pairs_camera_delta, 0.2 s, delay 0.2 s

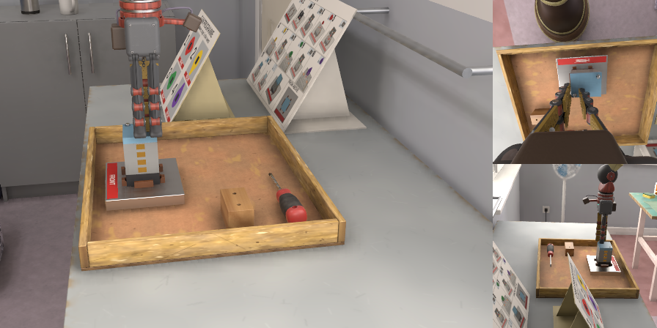R -164 -68 1059, -1 92 39, -17 -39 91, 18. Base. Camera 494, 0 -92 -40

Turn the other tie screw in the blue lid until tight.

position x=+0 y=+0 z=+1 rotation rx=+0.2 ry=+7.7 rz=+3.1 grip=-18 | base forward=+0 left=+0 turn_left=+0.0
